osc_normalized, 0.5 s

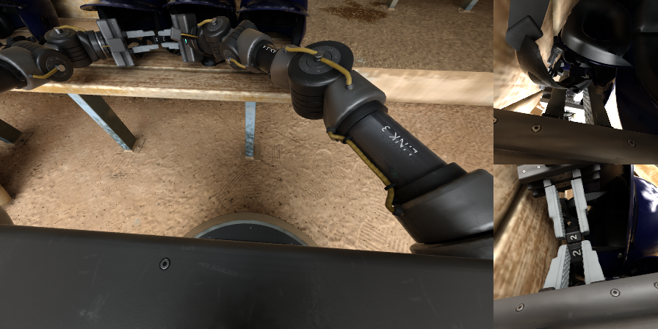R 715 299 54, 36 92 -18, 30 7 95, 18. L 704 335 56, 50 -86 -9, 30 7 95, 22. Head 4 59. Camera 118 5 323, 51 3 -86, 7 -100 0

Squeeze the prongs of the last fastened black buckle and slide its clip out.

[-0.021, 0.030, 0.002, 0.000, 0.000, 0.000, 0.85, 0.013, -0.020, -0.004, 0.000, 0.000, 0.000, 1.00, 0.000, 0.000]
